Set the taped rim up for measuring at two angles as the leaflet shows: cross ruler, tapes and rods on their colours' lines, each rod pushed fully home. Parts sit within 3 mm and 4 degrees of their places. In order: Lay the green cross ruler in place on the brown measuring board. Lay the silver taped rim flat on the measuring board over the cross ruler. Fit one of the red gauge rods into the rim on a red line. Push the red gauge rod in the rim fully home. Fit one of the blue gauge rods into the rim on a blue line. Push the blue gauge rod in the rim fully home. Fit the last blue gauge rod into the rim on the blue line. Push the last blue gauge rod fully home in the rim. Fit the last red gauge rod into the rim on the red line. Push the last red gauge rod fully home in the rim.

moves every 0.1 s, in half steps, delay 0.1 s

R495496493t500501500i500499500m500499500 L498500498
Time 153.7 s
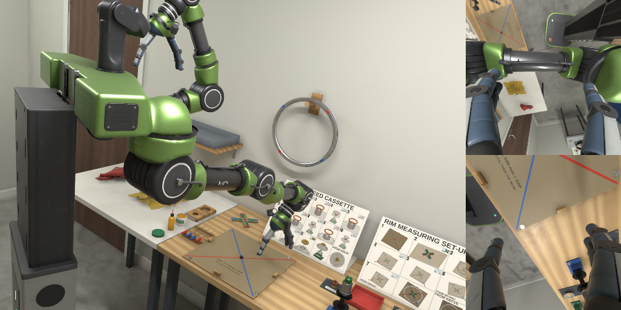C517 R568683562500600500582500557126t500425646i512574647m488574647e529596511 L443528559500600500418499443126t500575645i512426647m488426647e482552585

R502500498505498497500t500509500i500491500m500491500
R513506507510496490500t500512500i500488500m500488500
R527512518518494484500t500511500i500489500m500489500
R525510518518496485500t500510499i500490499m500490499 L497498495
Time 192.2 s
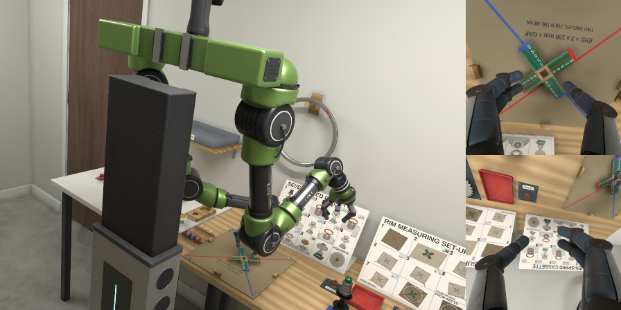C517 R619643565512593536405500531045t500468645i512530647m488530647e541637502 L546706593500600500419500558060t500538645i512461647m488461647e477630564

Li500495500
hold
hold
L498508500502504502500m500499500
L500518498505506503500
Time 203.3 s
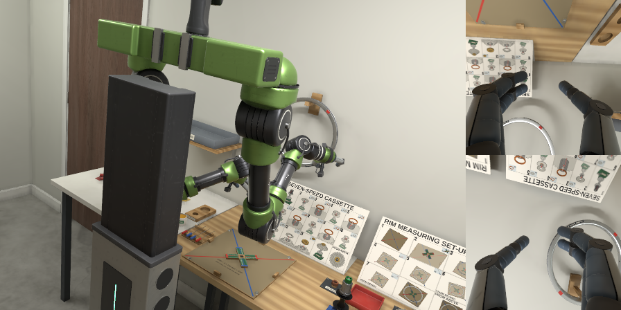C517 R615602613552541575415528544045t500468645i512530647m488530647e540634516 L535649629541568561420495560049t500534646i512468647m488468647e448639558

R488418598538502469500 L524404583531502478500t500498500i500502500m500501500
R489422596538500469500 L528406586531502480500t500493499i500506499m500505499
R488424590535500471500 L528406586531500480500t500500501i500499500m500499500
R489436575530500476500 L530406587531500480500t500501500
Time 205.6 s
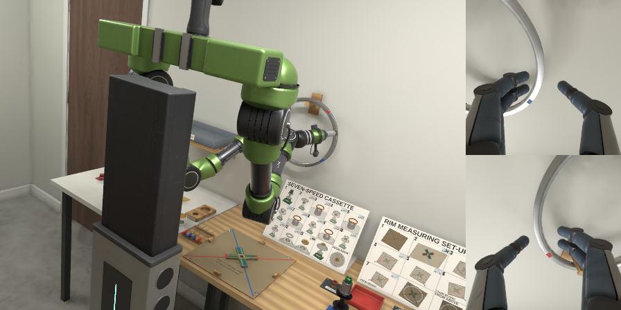C517 R613581639559500581424534555045t500468645i512530647m488530647e541628532 L554592682559500581419493559045t500532645i512470646m488470646e472629580

hold
hold
R499498496 L501498496
hold
hold
R499498496
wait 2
R507498504 L505496505
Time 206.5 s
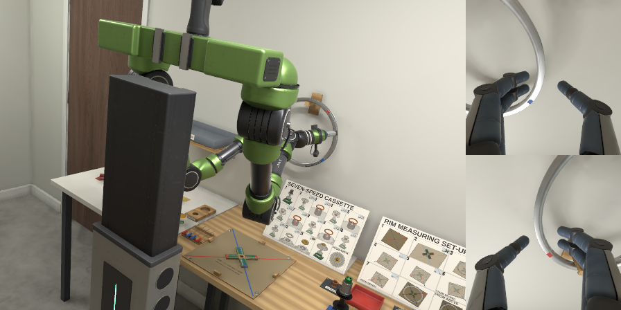C517 R613581639559500581424534555045t500468645i512530647m488530647e541628531 L554592682559500581419493559045t500532645i512470646m488470646e472629580

R515496514 L513494515
R529494525 L524492528
R538494533502500500500 L533492536
R544494541 L540492542502502500500
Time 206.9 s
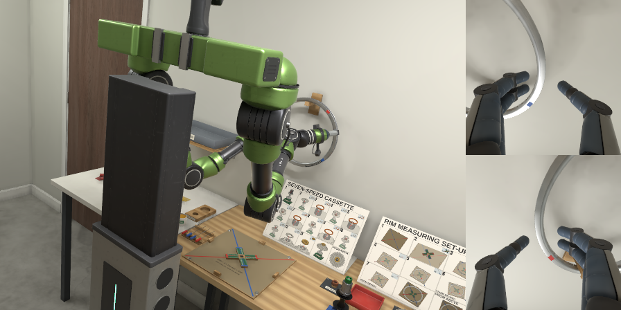C517 R619581643559500581424534555045t500468645i512530647m488530647e544625535 L559591687559500581419493559045t500532645i512470646m488470646e476626583

R542496540 L537492543
R535494536 L533494538
R526494528 L524494530500500500500
R516496520 L516496520
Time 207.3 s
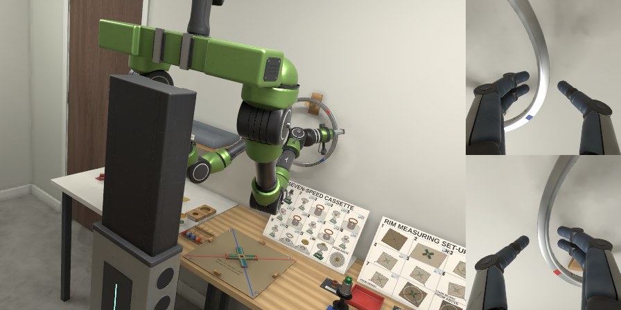C517 R625580650559500581424534555045t500468645i512530647m488530647e547621541 L565590694559500580420492559045t500532645i512470646m488470646e481622588

R510498512 L510496512
L503498505
R500496502
hold
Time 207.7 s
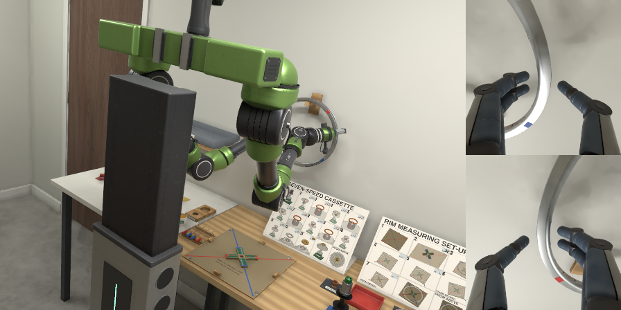C517 R626580651559500581424534555045t500468645i512530647m488530647e548620542 L566590695559500581420493559045t500532645i512470646m488470646e482620590

Rt500504500i500496500m500496500 L498498498t500496500i500504500m500503500
Rt500505500i500495500m500495500 Lm500504500
Rt500505500i500495500m500495500 Lt500495500i500504500m500504500
Rt500505500i500495500m500495500 Lt500496500i500504500m500504500
Rt500505500i500495500m500495500 Lt500496500i500504500m500504500
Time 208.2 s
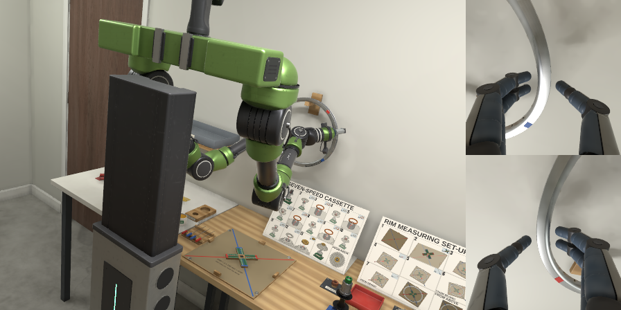C517 R626580652559500581424534555034t500474645i512525647m488525647e548619542 L566590695559500581420492559036t500527645i512474646m488474646e482620590

Rt500505500i500495500m500495500 Lt500496500i500504500m500504500
Rt500505500i500495500m500495500 Lt500496500i500504500m500504500
Rt500505500i500495500m500495500 Lt500496500i500504500m500504500
Rt500505500i500495500m500495500 Lt500496500i500504500m500504500
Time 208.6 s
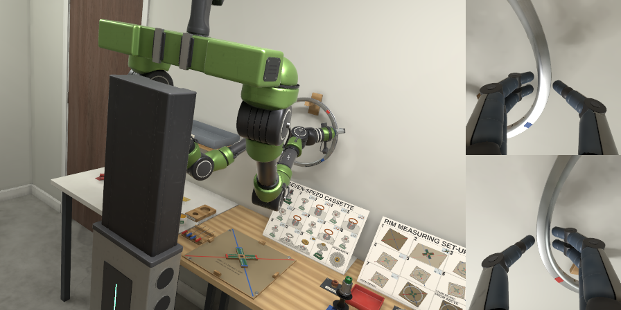C517 R626580652559500581424534555022t500480645i512519647m488519647e548619542 L566590695559500581420492559026t500522645i512479646m488479646e482620590

Rt500505500i500495500m500495500 Lt500496500i500504500m500504500
Rt500505500i500495500m500495500 Lt500496500i500504500m500504500
Rt500505500i500499500m500495500 Lt500496500i500504500m500504500
Rt500505500m500500499 Lt500496500i500499500m500499500
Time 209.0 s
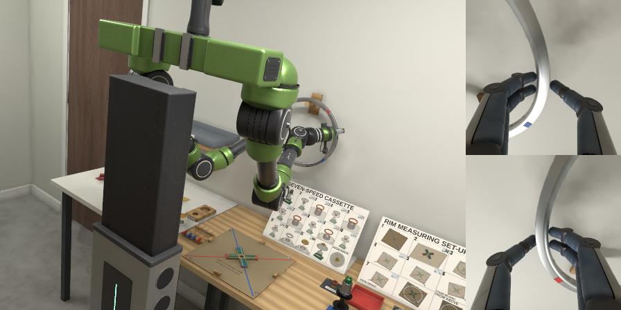C517 R626580652559500581424534555014t500485645i512516647m488516647e548619542 L566590695559500580420493559019t500518645i512481647m488482646e482620590

Rt500503498i500496498m500497498 Lt500496500
Rt500508496i500490497m500491497 Lt500496500
Rt500513493i500485494m500486495 Lt500496500
Rt500514494 Lt500496500
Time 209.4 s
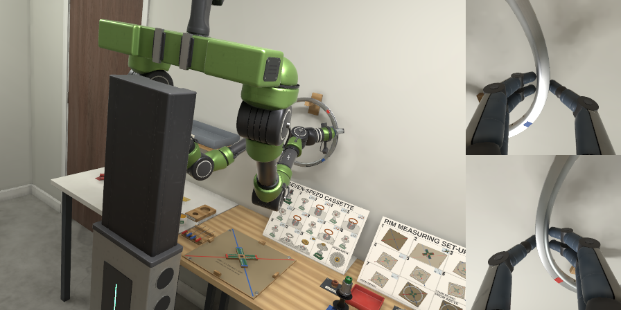C517 R626580652559500581424534555010t500487644i512515646m488514646e548619542 L566590695559500581420493559015t500512646i512480647m488480646e482620590

Ri500487495 Lt500496500
Lt500496498i500504499m500504499
Lt500491495i500509497m500509497
Lt500486493i500513496m500513496
Lm500511496
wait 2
R499494496 L498492498
R499488496 L497486495
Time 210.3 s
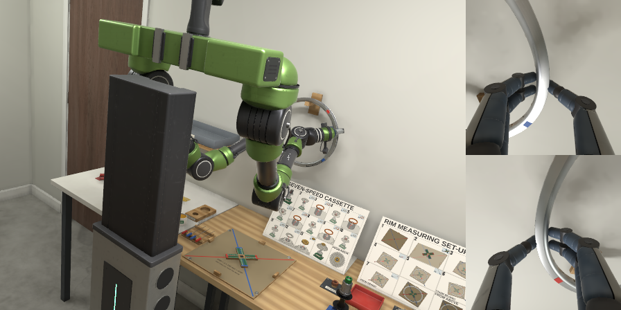C517 R626580652559500581424534555010t500487644i512515646m488514646e548619542 L566590695560500580420492559011t500510644i512482646m488482646e482620590

R497480493 L495478493
R492472488 L492474488
R484472478 L486476480
R476476468 L476478468
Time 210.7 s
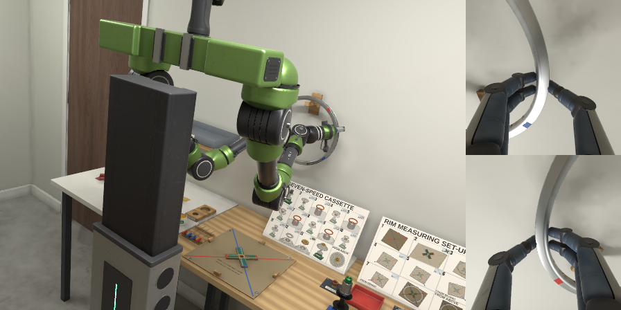C517 R625576650559500581424534555010t500487644i512515646m488514646e548619542 L565587694560500580420492559011t500510644i512482646m488482646e482620589

R464484451 L464484451
R453490434 L451490434
R442498419500502500500 L442498419
R440508413498502502500 L438506412498498502500
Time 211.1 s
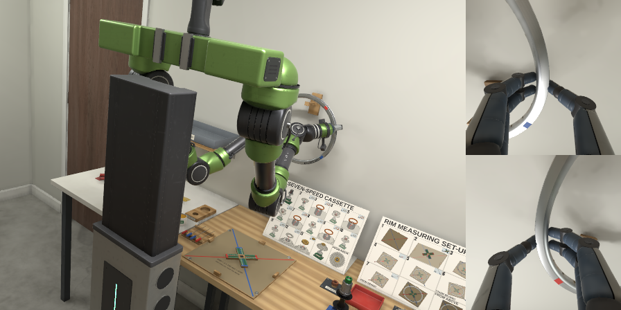C517 R618575641559500581424534555010t500487644i512515646m488514646e544625536 L558585684560500580420493559011t500510644i512482646m488482646e477626583

R441524415492502507500 L440520413492498507500
R448542423487500511500 L444536420487498511500
R455562435482500516500 L450556429482500516500
R462580442477502520500 L455572437477500520500
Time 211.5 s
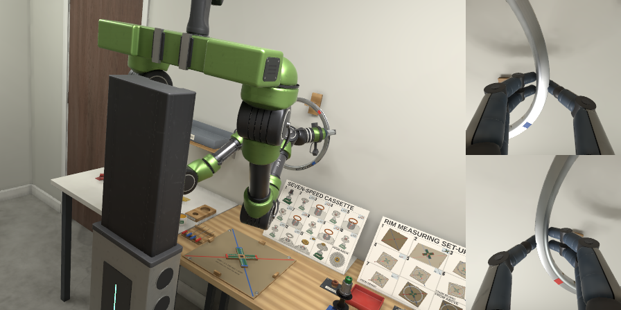C517 R608583626558511580421532553010t500487644i512515646m488514646e538632524 L547592669559511580420491560011t500510644i512482646m488482646e467632574

R465592447474502523500 L458582441474500523500
R464596449474502523500 L459584444472500524500
R464598449472502524500 L461586444472500524500
R465598447472502524500 L461586444472500524500
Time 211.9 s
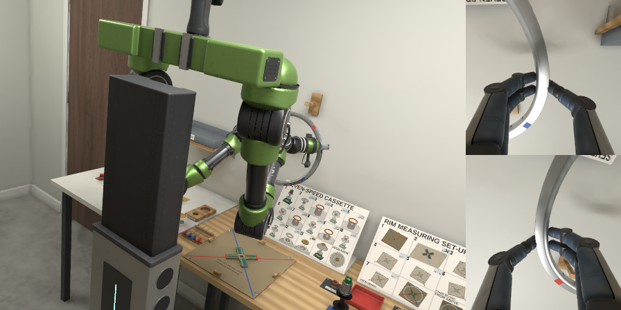C517 R603599618557529577418529549010t500487644i512515646m488514646e534635515 L541606661557529577422490562011t500509644i512482646m488482646e460636568

R465600447472502524500 L461588444472500524500
R465600447472502524500 L463588445472502524500
R465602447472502524500 L463588447472502524500i500512496m500511497
R465602447470502524500 L463590447472502524500
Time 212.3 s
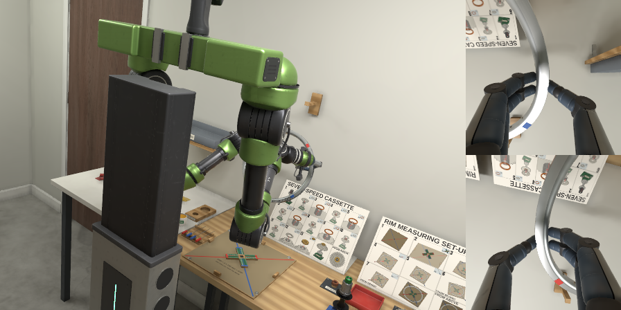C517 R597617609551549570414525545010t500487644i512515646m488514646e531638507 L535622651552549570424489564011t500509644i512482646m488482646e453638563

R465602447470502524500 L463590447472502524500
R465602447470504524500 L465590447470502524500
R467604447470504524500 L468592452470502524500
R469600454472504523500 L471590457472502524500
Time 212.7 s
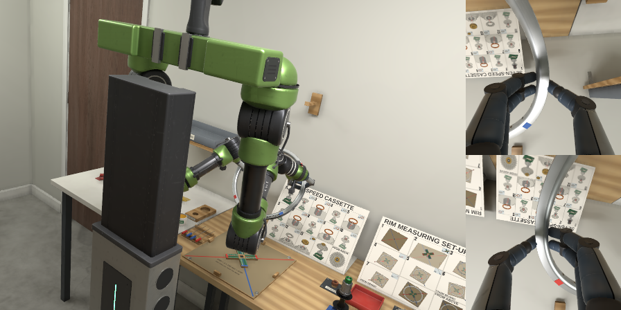C517 R590638599543569558412519543010t500487644i512515646m488514646e529639500 L528640641543569558427489567010t500509644i512482646m488482646e447639560

R478570469480502516500 L480564471480500518500
hold
hold
R498500498 L498500498
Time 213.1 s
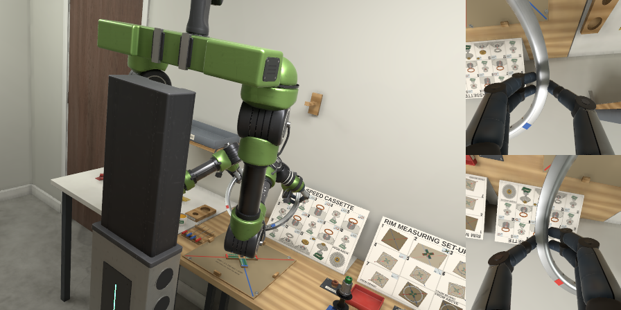C517 R588645596539575553411517542010t500487644i512515646m488514646e528639497 L526647639539575553428490568010t500509644i512482646m488482646e446639559

hold
R497504495498500502500 L497504495498500502500
R492536488488502510500 L492534490490500510500
R486574480478502518500 L487568483480502518500
R484602478470502522500 L486596480472502523500
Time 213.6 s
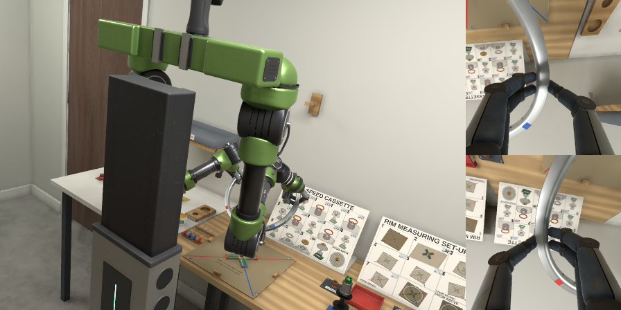C517 R587650595536580549410515541010t500487644i512515646m488514646e528639498 L525652637536580549428490569010t500509644i512482646m488482646e446639559

R485612476468502524500 L486606480468502526500
R485614476466502525500 L486610480466502525500
R483616476466504525500t500512495i500487495m500487495 L486610480466502525500
R483616476466504525500 L486610480466502525500
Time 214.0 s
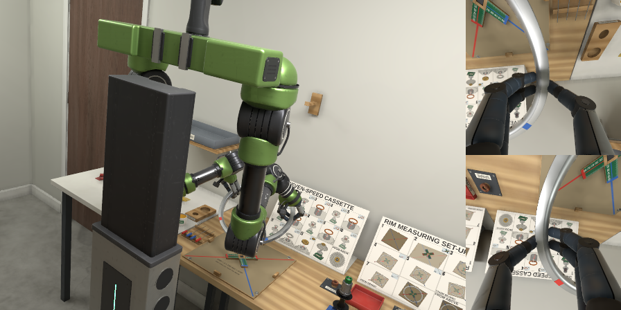C517 R584671591523592532409509540010t500487644i512515646m488514646e529639500 L522672634524592531431493572010t500509644i512482646m488482646e448639561

R483614474466504525500 L486612479466502525500
R483614474466502525500 L486612479466502525500t500489495m500511496
R483612474466502523500 L486610480468502524500
R484608478471502520500 L487606483473502521500
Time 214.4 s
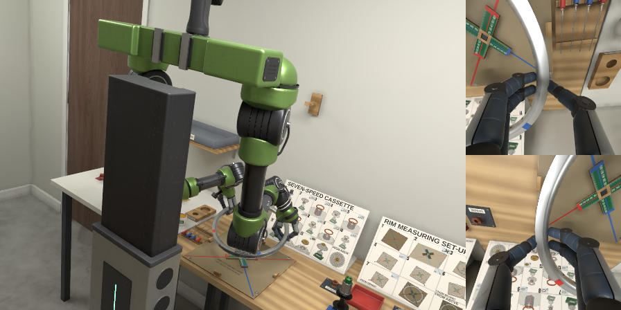C517 R581689587511598514409504540010t500487644i512515646m488514646e531638505 L520689630511598514432497574010t500510644i512482646m488482646e453638565

R488600481476502515500 L489598485478502518500
R491586486485502511500 L492584488485500513500
R494570490490502506500 L493570492490500508500
R495552493 L497552495
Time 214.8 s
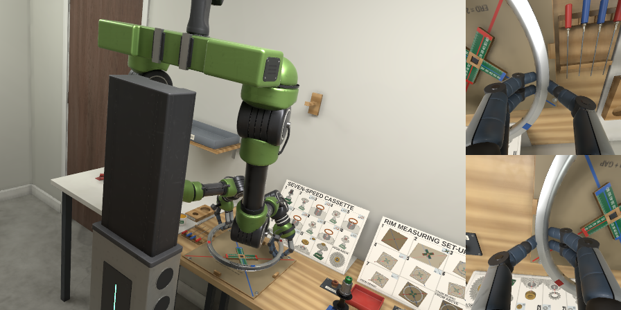C517 R579708584501600501409500541010t500487644i512515646m488514646e534637510 L518708628501600500433500574010t500510644i512482646m488482646e458636568

R498536498 L497536497
R498518498 L498518498
hold
R498500498
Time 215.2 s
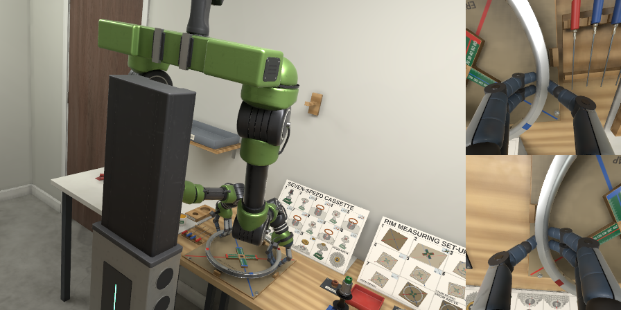C517 R579713584500600500409500541010t500487644i512515646m488514646e534636512 L518713628500600499433501574010t500510644i512482646m488482646e459636569

hold
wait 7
R500498500 L500500500
hold
hold
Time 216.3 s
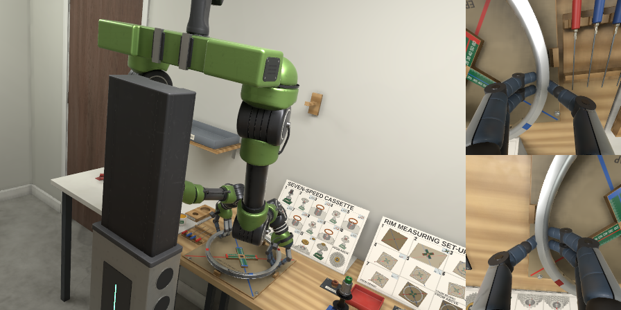C517 R579713584500600500409500541010t500487644i512515646m488514646e534636512 L518713628500600499433501574010t500510644i512482646m488482646e459636569

L498498500
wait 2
R498500500
L498500500i500513495
R496504499 L496502499
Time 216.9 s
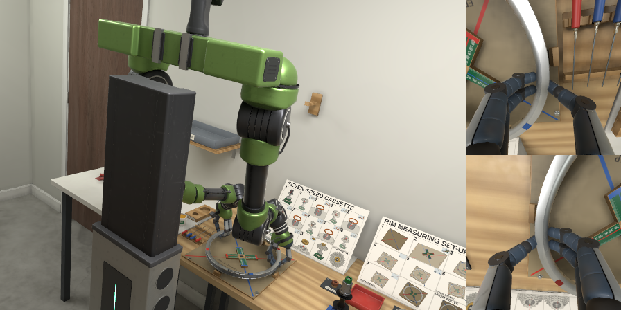C517 R579713584500600500409500541010t500487644i512515646m488514646e534636512 L518713628500600499433501574010t500510644i512482646m488482646e459636569

R496506499 L496506501
R494508499 L496508499
R497508497 L496508499
R497508497 L497508497
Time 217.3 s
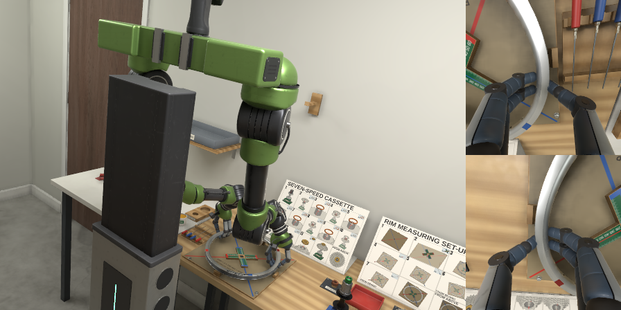C517 R578715584500600500409500541010t500487644i512515646m488514646e534636512 L518715628500600499433501574010t500510644i512482646m488482646e459636569

R497508495 L497508497
R497508495498500502500 L497510495500502502500
R497510495 L497510495497502503500
R498512498495500503500 L497510497497500505500
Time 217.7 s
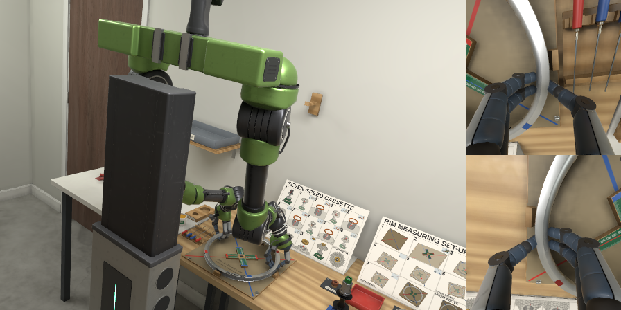C517 R578717583500600499409500541010t500487644i512515646m488514646e534636513 L517716628500600499434501575010t500510644i512482646m488483646e460635569

R498512500495500503500 L498512500495500505500
R500512500493500503500 L498512500
R500510498495500503500 L500510500495500503500
R498508498495500503500 L500508500
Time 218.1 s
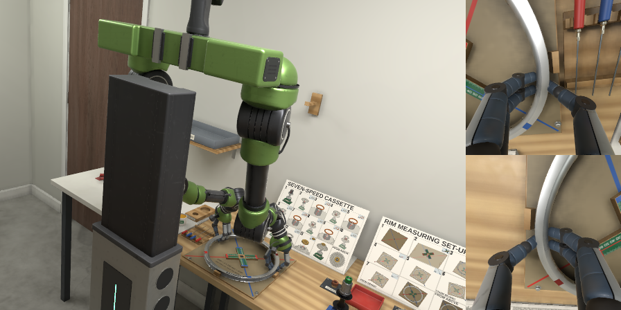C517 R578719583497600496409499541010t500487644i512515646m488514646e535635515 L517719628497600496434501575010t500510644i512482646m488483646e462635571

R498506498 L500506500497500503500
hold
hold
Lt500490496m500511496
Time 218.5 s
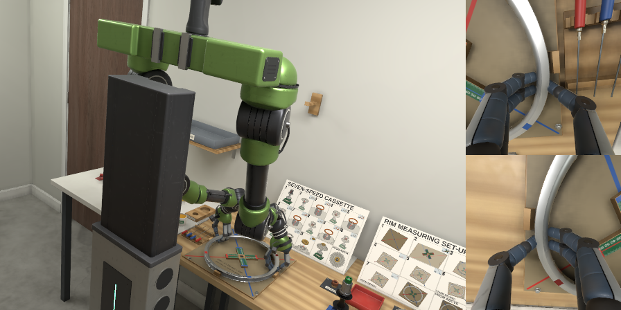C517 R578719584497600496409499541010t500487644i512515646m488514646e536635517 L517719628496600495434502575010t500510644i512482646m488483645e464634572

R498506498
hold
Rt500509497i500490496m500491497 L498504498500500500500t500492497i500510496m500509497
Rt500503499i500497499m500497499 Lt500497499i500503499m500503499
Rt500499500i500501500m500501500 Lt500501500i500499500m500499500
Rt500498500i500502500m500502500 Lt500502500i500498500m500498500
Rt500496500i500503500m500504500 Lt500504500i500497500m500497500
R498506498t500495501i500504500m500505501 Lt500505501i500496500m500495501
Rt500486501i500512500m500513501 Lt500518501i500489500m500487501
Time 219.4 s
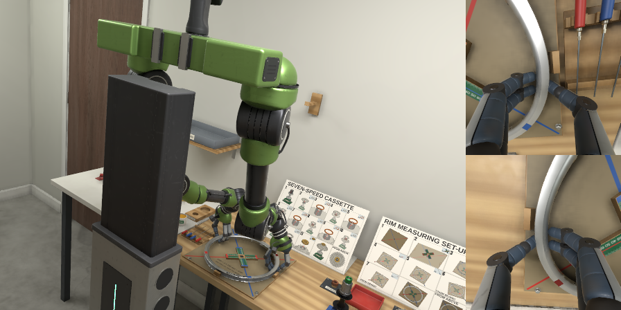C517 R578719584497600495409499541013t500485644i512516646m488515645e536635517 L517719628497600495434502575014t500511644i512480646m488481645e463634572

Rt500483502i500514501m500516502 Lt500521501i500487500m500485501
Rt500482501i500514500m500517501 Lt500522501i500492500m500484501
Rt500485501m500514501 Lt500517501i500500501m500487501
Rt500489501i500502500m500511501 Lt500508501i500503500m500498501
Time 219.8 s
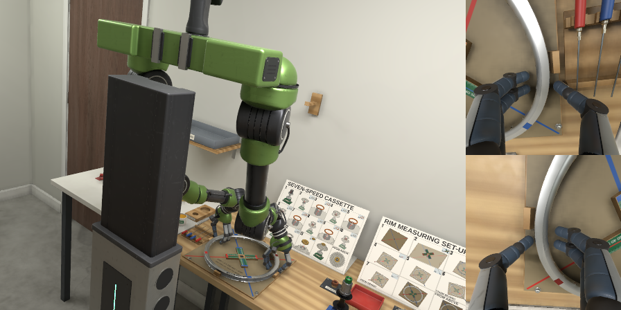C517 R578719584497600495409499541039t500472644i512530647m488527645e536635517 L518719628497600495434502575042t500528644i512468646m488468646e463634572

Rt500499501i500498500m500502501 Lt500499501m500503501
Rt500511499i500492499m500493500 L496504501t500491499i500507498m500509499
Rt500519496i500487498m500488499 Lt500484496i500510497m500514498
Rt500518495i500487497m500487498 Lt500485496i500510498m500514498
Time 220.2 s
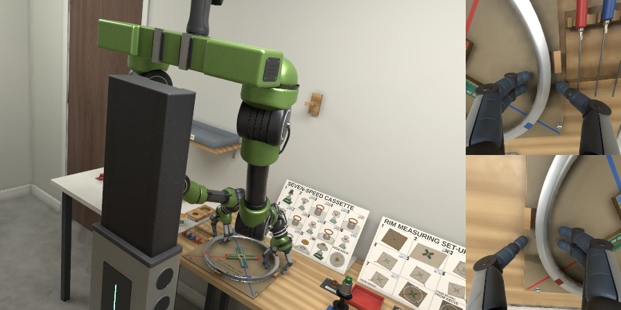C517 R578719584496600496409499541043t500469645i512528646m488530645e536635517 L518719628497600495434502575037t500525644i512474646m488470646e463634572

R497498497t500518495 L498496500t500490497i500508498m500512498
R495490497i500496499 L498488498t500512504i500494502m500496502
R492474498t500512497i500501500m500500501 L497472497t500516505m500492503
R490458500t500499501i500509503m500510503 L496458499t500516505i500491503
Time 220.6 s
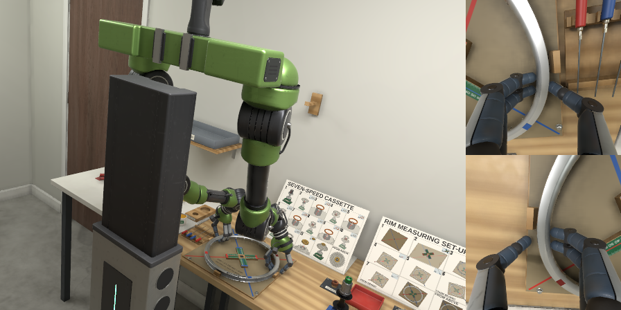C517 R579718583497600495409499541022t500479643i512519644m488518644e536635516 L518718628496600495434502575031t500524644i512476646m488476646e463634572

R492446498 L494448499t500506501i500496501m500497501
R496446499i500507502m500507502 L496446499t500501500i500499500
R500452498 L500452498t500498500
R502462498 L502460498t500498500
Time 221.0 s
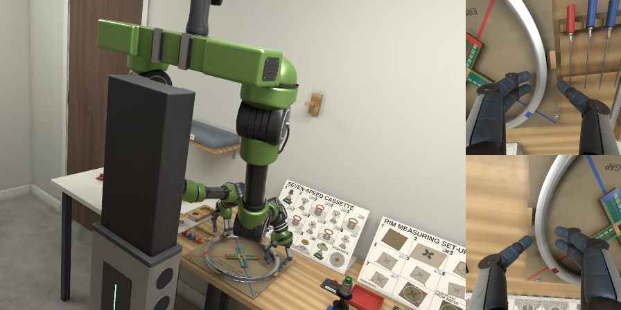C517 R577709583497600495409499541038t500472645i512527647m488527647e535636514 L517709628497600495434502575040t500529646i512473646m488473647e460635570

R500476498 L500476498t500499500
hold
Ri500499500
hold
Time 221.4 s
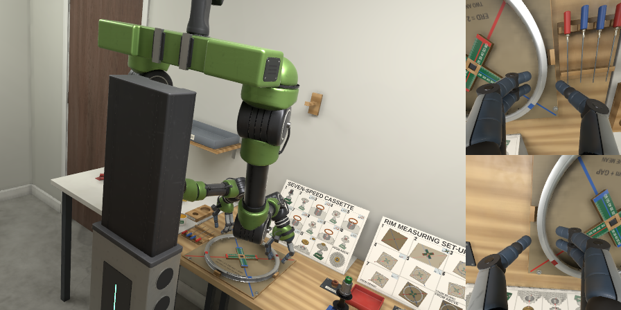C517 R578706583497600495409499541038t500472645i512528647m488527647e535636513 L517706628497600495434502575039t500528646i512473646m488473647e460635570

hold
hold
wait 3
R503482495 L487494495502496498500t500494500i500504500m500506500
R509462488502502498500 L472488488502492498500
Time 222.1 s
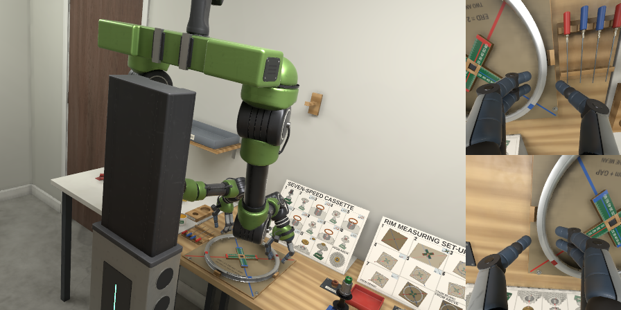C517 R578706583497600495409499541038t500472645i512527647m488527647e535636513 L517706628497600495433502574037t500527646i512473646m488473647e460635570

R526438473505504497500 L449486478504486499500i500504500
R543422454509506496500 L434486473505482497500t500495500i500504500m500506500
R567410429512510494500 L423492468505478497500i500504500
R586404410516512493500 L421496468505476497500i500504500
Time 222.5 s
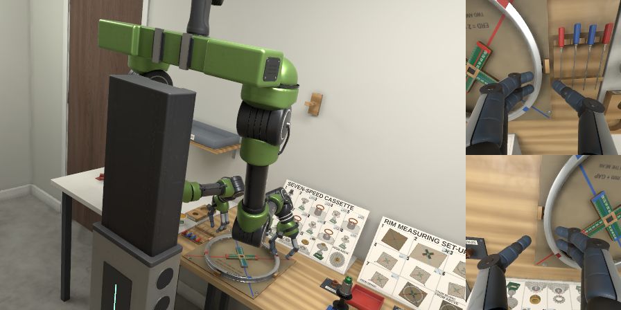C517 R584694577499600500410499544038t500472645i512527647m488527647e534638506 L507704624499600497426501568024t500521646i512478646m488481647e450638564

R598402399517514489500 L430502472505478497500t500497499i500501500m500502499
R604404394517516489500 L444506477504484499500t500499500i500502500
R606404392517516487500 L466506486504490501500i500502500
R608404391517516487500 Lm500499500
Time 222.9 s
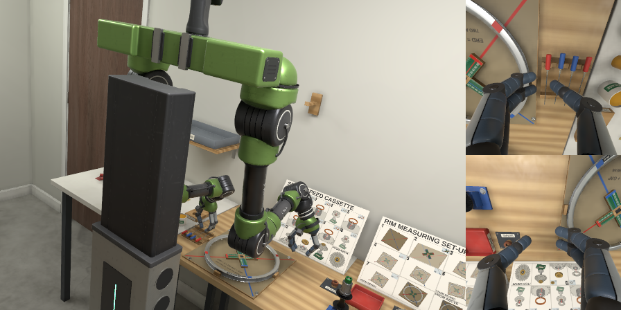C517 R599679562503600509414498551038t500472645i512527647m488527647e532639496 L497704620500600500420501560020t500519645i512480646m488483646e442639558

R608404391518516485500 L494500499
R608404391516516485500 L498500500500500500500
R606402391516516485500
R604402392516516485500 L498498498
